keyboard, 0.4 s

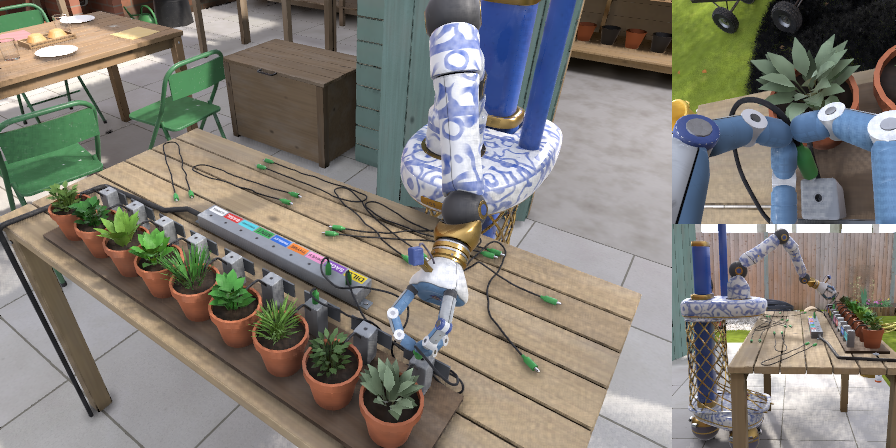R 115 589 491, -37 47 -80, -39 71 59, 2, tips 0 -2 133, 11 7 133, -10 6 131. Base. Camera 736, -1 58 81, 100 1 0

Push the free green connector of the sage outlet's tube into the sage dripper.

> d4 f4 w7 x2
